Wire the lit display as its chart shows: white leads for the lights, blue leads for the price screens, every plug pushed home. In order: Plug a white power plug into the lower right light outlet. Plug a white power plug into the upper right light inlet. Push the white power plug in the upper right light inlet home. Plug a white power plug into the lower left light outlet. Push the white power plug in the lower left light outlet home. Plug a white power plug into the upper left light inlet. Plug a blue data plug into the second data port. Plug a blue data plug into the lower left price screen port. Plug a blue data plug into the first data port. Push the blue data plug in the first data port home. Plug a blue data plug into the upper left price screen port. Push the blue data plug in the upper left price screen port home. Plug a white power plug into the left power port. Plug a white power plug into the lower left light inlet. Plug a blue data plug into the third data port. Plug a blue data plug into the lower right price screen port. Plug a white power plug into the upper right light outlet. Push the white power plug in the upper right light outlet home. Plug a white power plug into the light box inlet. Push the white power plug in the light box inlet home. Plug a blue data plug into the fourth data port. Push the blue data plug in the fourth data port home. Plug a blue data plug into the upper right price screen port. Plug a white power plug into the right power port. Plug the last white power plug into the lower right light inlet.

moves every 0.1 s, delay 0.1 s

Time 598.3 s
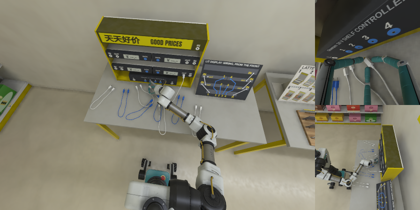C563 R480735415453563562538578450020t500483699i515508699m486508699e572699299

R499502499t500504500i496498500m504498500
R499502499i496498500m504498500
R499502499t500504500i500501500m500501500
R499502499t500504500
hold
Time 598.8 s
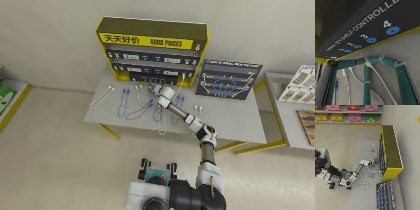C563 R480736415453563562538578450011t500489699i512505699m488505699e572699299

Rt500504501
Rt500502499i496500499m504500499
Rt500505497i491497497m509497497
Rt500508496i487495496m513495496
Ri488496496m511496496
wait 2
R499491499
R499483499
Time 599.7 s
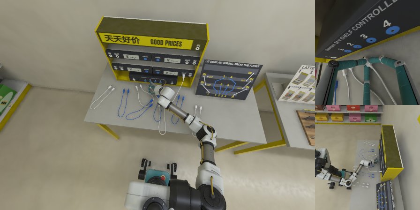C563 R480736415453563562538578450008t500491698i511504698m490504698e572699299

R499481499
Rt500504499m512495496
hold
Rm512496496
hold
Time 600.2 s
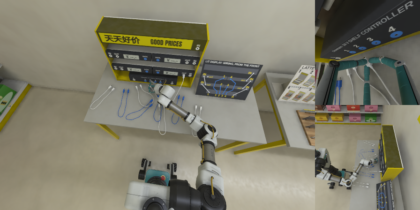C563 R480731415453563562538578450007t500492698i511504698m490504699e573697300

Ri488496496
R499493499500501499500t500509497i482492493m518492493
R499483499500503499500t500512495i478490491m522490491
R497473488501507499500t500512495m522490490e499501500
R495468470502511498500m522491490e502508495
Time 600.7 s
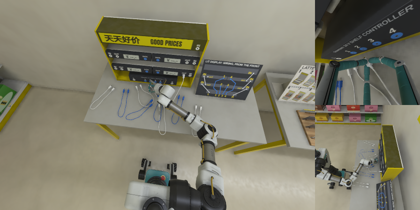C563 R480728415454563563538578449006t500494697i510504698m490504698e573696301

R503465458502514497500t500510496i478490490m523491490e508511491
R519460459503515497500
R536458469503515498500i477491490
R547458479502513498500
R552457486502512498500
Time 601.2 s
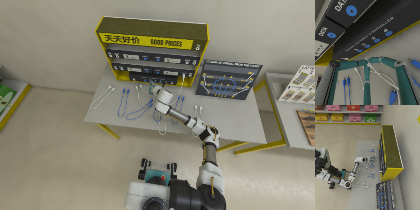C563 R488713402469562573530579446005t500494697i510504698m490504698e580698297

R553457490501512497500
R553458490501512497500e526484494
R553457491502512498500e524484494
R553458491502511498500e525484493
R553458491502511498500
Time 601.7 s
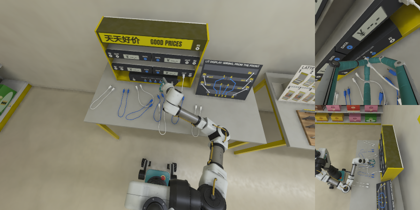C563 R512695398484560578522579443005t500494697i510504698m490504698e591691294

R553457491501511497500
R553458491501512497500t500509497i476492490m524491490
R553457491502512497500
R552458491502512498500
R553457494502512498500
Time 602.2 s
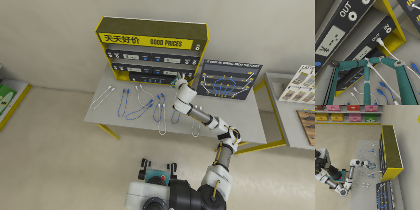C563 R536678394499559581515580442005t500494697i510504698m490504698e601682291

R552458498502512498500
R545464508502512497500e506482501
R532476521501512497500m525492489
R517487528501510498500
R507494527501507498500
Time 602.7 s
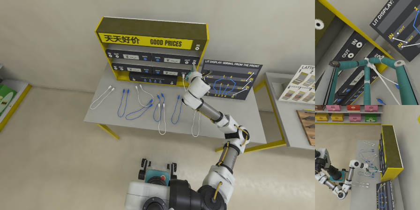C563 R556663398515557581508581442005t500495697i510504698m490504698e602674293

R502497519501504499500
Rt500508497i475492489
R499498503501501500500
hold
Rt500508498i475493490m524493490
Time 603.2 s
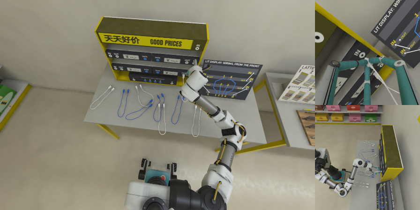C563 R558662404520556581506582442005t500495697i510505698m490505698e600673295

hold
hold
Rm525493489
hold
R499499500501500499500t500507497
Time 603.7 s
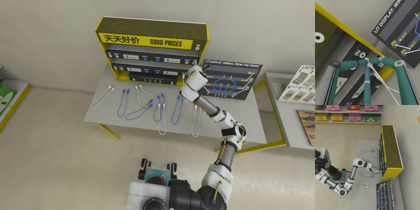C563 R558662404520556581505582443005t500495698i510505698m490505698e600673295

R499500504504499499500
R500501506505499499500
R500501507i475493490
R500500506
R499499506t500506498
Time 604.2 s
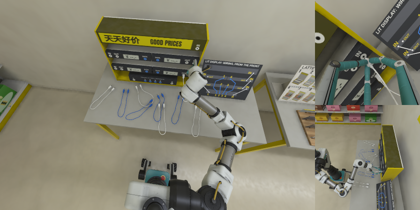C563 R558663406520552583507584446005t500495697i510505698m490505698e600675294

R499498505
R499498504i475493489
hold
hold
hold
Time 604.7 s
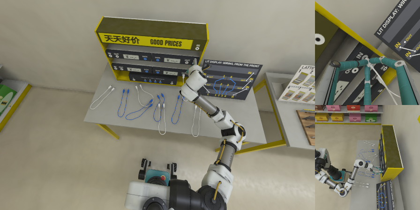C563 R558663408520552583507584446006t500495697i510506698m490505698e600674295

hold
R501499503501500505500t500509497i469490486m531490486
R502499505502500511500t500514495i464486482m537486481
R504499506502500516500t500514494i463485480m538486480
R504499506502500518500m538485480
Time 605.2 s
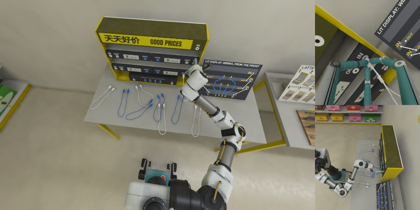C563 R559662409516552584501585447004t500497697i510506698m491506698e600676294

R504500507502500518500t500512495i464486482m536486481
R504500506503500518500t500511496
R504501505503500518500t500510496
R504501505503500517500
R502501504502500514500
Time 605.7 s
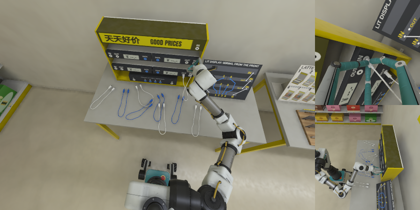C563 R559662410502552586478584450004t500498696i510507698m491507698e603681291

R501500504502500510500t500509497
Ri463486482
R500500504
Rm537485481
R499500504500500500500
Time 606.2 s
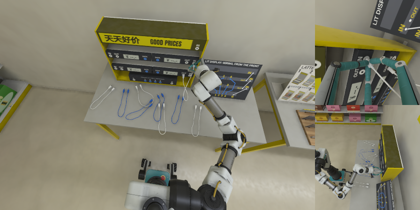C563 R559662410496550586469582451004t500498696i510507698m491507698e603682290

hold
Rt500509497i463486481
R499501502t500508497
R499501499
R498501497
hold
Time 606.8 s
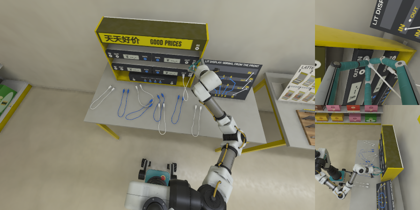C563 R559663410496550586469582451004t500497697i510507698m491506698e604683289

Rm538486480
Ri462487481m539486479
Rt500509497
Rm538486480
Rt500507498i472489487m529489486
R499499499t500502499i490497496m510496496
Rt500500499i500501500m500501500
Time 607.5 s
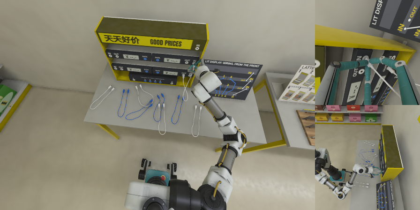C563 R559663409496550586469582451005t500496697i510506698m490506698e604683288

Rt500499500i501501500m499501500
Rt500498500i501501500m499501500
Rt500498500i501501500m499501500
Rt500492501i504503500m496503500
Rt500489501i506503500m494503500
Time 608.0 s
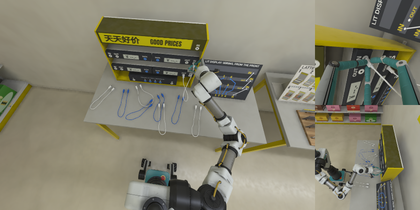C563 R559663409496550586469582451014t500491697i514509699m487508699e604683288

Rt500490502i504502501m496502501
Ri501500501m499500501
Rt500497501
hold
R498499498
R498500495498499500500
R498501492495498501500
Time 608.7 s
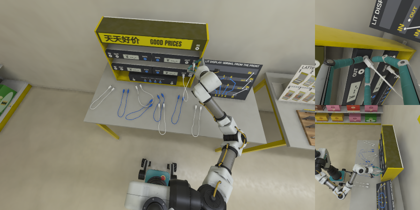C563 R559663408496550586469582451026t500480699i517510700m483510700e604683288

R498503489493498501500
R497504488493498501500
hold
hold
hold
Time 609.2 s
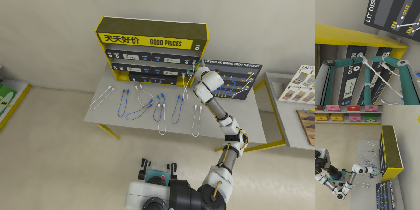C563 R558665405493557582470577444026t500480699i517510700m483510700e605681288

hold
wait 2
Ri496498500m503498500
Ri492495500m509495500
Ri491495500
hold
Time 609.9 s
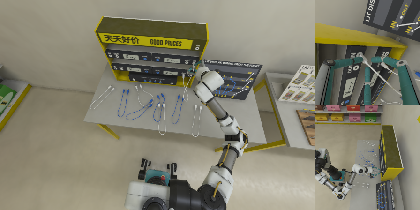C563 R558665405493557582470577444017t500480699i512507700m489506700e605681288

Rm502499500
hold
hold
hold
hold
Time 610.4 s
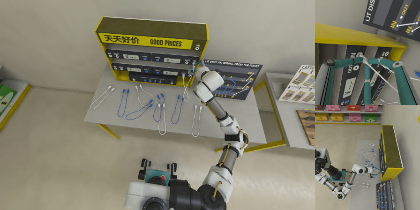C563 R558665405493557582470577444012t500480699i508504700m492505700e605681288

R499496499
R499494500
R499493500
hold
hold
Ri500499500
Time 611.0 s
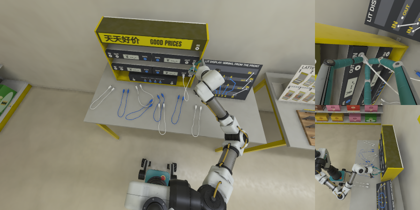C563 R558664405493557582470577444012t500480699i508505700m492505700e605680289

hold
Rm501499500
Rt500502500i497499500m503498500
R499500499t500505500i495498500m505497500
R499500500i499500499m501499499
R499500500t500505500i500500499
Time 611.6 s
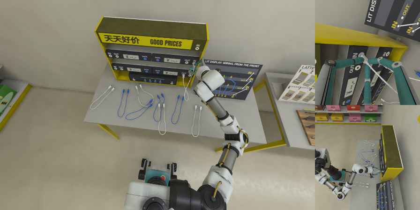C563 R558664405493557582470577444008t500484699i507504700m493504701e605680289

Rt500502499i494497497m506496497
Rt500506498i486492495m514492495
Rt500511496i480488492m520488492
Rt500513495m520488491
Ri481489491
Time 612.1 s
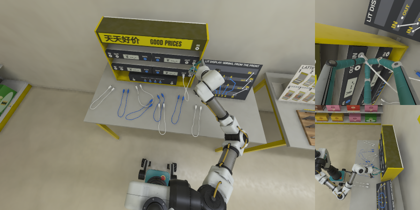C563 R558664405493557582470577444005t500486699i506503700m495503700e605680289

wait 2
R499499501
R499499503
R499499505499500497500
R499498507499500493500
R499498508499500490500
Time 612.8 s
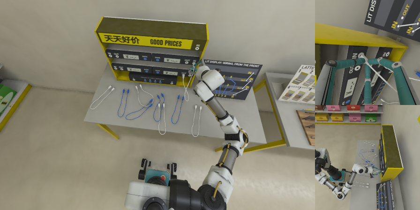C563 R558664406494558581471577443005t500487698i506504700m495505700e604679290

R499498509499500488500
R499498509499500488500
R499499509499500488500
R499499508499501488500
R498499505499501488500
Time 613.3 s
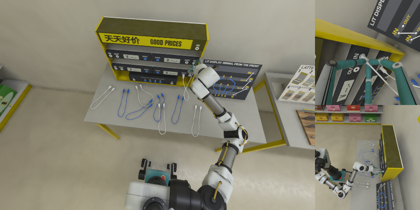C563 R559664408503560580484579441005t500489697i506506700m495507700e602675294

R498499505499501488500
R498500505499500488500
hold
R499500505500500495500
hold
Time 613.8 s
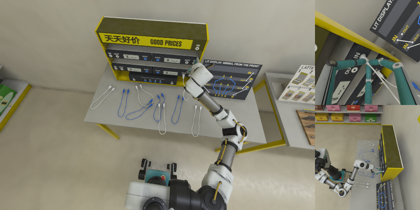C563 R559664408513560579496580440005t500489697i505507700m495506700e600672296

hold
hold
R500500503t500506498i485487492m515488492e499504500
R500500502t500497501i498495497m502495497
R499500501t500487502i513504499m487504499
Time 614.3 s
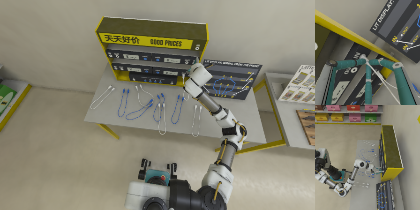C563 R559664408514560579496580440006t500488697i505507699m494506699e600672296

R499499498t500484502i518507500m482507500
R498498491t500488501i519508501m481508501
R496496481i508504501m492504501
R495496470
R494496462i499500500m501499500
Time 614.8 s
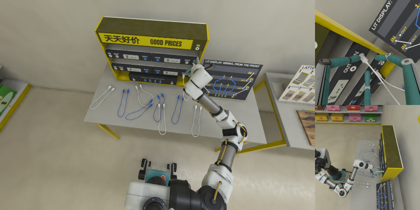C563 R558663403514560579497580440044t500472699i525514699m475514699e601673294

R493494455499500501500t500501500
R493491451499500502500m501500500
R493489450498500503500
R493488451498500503500e515494488
R494487456498500503500e517485487
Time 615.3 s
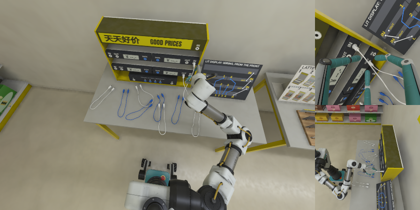C563 R556660383512561579494579440042t500473699i524514699m476514699e607673289

R494488462498500502500e519480486
R496492471e516480488
R496494480498500501500e514485490
R498496489e509491493
R498497494
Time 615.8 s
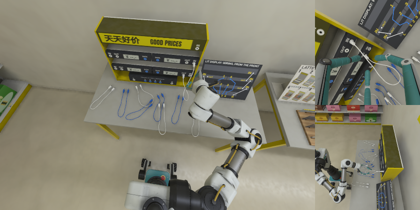C563 R554657372510562578492578438042t500473699i524514699m476514699e613666285

hold
hold
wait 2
B499505500
B497515500
B494527500
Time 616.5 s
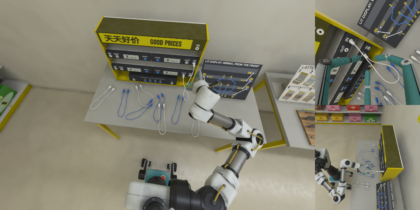C563 R553658371510563577492578438042t500473699i524514699m476514699e610666285

B492537500
B490546500
R494498500 B488553500
B487559500
B486562500
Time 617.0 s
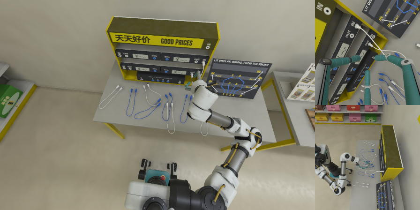C563 R551658372510563577492578438042t500473699i524514699m476514699e605665287

B485564500
B485565500
B486564500
B487560500
B488554501
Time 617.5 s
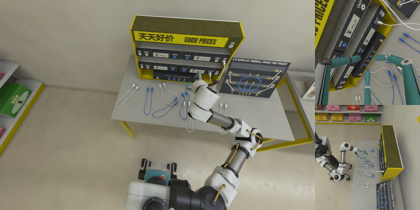C563 R553658371510563577492578438042t500473699i524514699m476514699e609666285

B489547501
B491539500
B493530500
B496520500
hold
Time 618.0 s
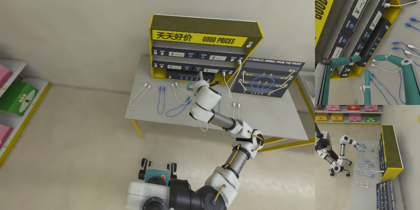C563 R556658371511563577492578438042t500473699i524514699m476514699e615666284

hold
hold
hold
hold
hold
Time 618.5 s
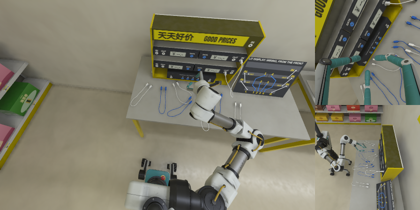C563 R555658371510563577492578438042t500473699i524514699m476514699e613666285

hold
hold
hold
hold
R496508505500498500500
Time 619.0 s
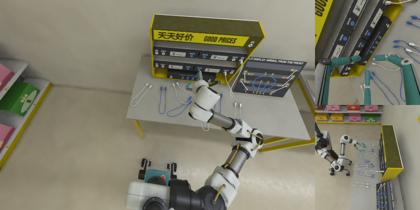C563 R554658371510563577492578438042t500473699i524514699m476514699e613666285

R492518512500496500500
R488532521500493500500
R485541527500491500500
R483546530500490500500
R483548531501489500500
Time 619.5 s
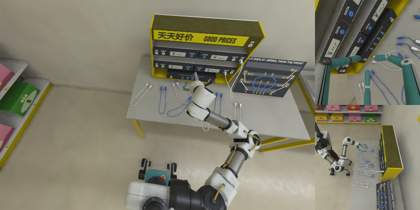C563 R549671380503563577498577437042t500473699i524514699m476514699e612673284

R482549532501489500500
R483550532501489500500
R482550532500489500500
R482549532500489500500
R482549532501489500500
